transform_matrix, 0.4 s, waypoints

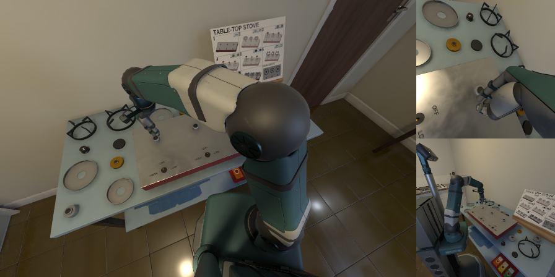R 319 441 169, -22 -35 -91, 48 77 -41, 0, tips 14 37 123, 22 51 126, 4 51 125. Base. Camera 9 183 658, 54 8 -84, 14 -99 0
matrix: -0.847 0.485 -0.219 0.319 0.532 0.772 -0.348 0.441 0.000 -0.411 -0.911 0.169; gripper: 0.000; thumb: 0.014 0.037 0.123; index: 0.022 0.051 0.126; middle: 0.004 0.051 0.125
base: 0.000 0.000 0.000

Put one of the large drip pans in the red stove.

matrix: -0.847 0.515 -0.134 0.312 0.532 0.819 -0.214 0.428 -0.001 -0.253 -0.968 0.150; thumb: 0.019 0.068 0.108; index: 0.019 0.028 0.114; middle: 0.005 0.039 0.118
